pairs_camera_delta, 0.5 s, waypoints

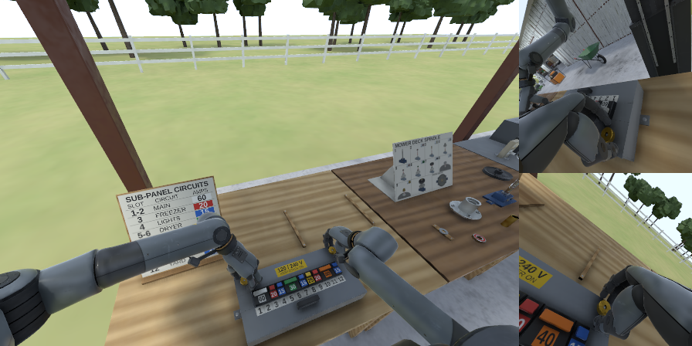R 263 277 675, 1 79 61, -21 -60 78, 32, tips 17 22 124, 26 70 124, 6 71 125, -13 41 61. L -50 339 593, -1 79 61, -90 -27 35, 32, tips 17 -22 123, 26 -71 124, 6 -70 124, -13 -41 62. Base. Camera 707, 0 -79 -61

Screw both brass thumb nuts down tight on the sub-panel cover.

R: position x=+2 y=+0 z=+0 rotation rx=+0.0 ry=-34.4 rz=-26.2 grip=+1 thumb thumb_x=+0 thumb_y=+0 thumb_z=+0 index index_x=+1 index_y=+0 index_z=+0 middle middle_x=+0 middle_y=+0 middle_z=+0 ring ring_x=+0 ring_y=-1 ring_z=+5 | L: position x=+2 y=+1 z=-1 rotation rx=+0.2 ry=-33.0 rz=-26.1 thumb thumb_x=+0 thumb_y=+0 thumb_z=+0 index index_x=+0 index_y=+0 index_z=+0 middle middle_x=+0 middle_y=+1 middle_z=+0 ring ring_x=+0 ring_y=+0 ring_z=+5 | base forward=+0 left=+0 turn_left=+0.0
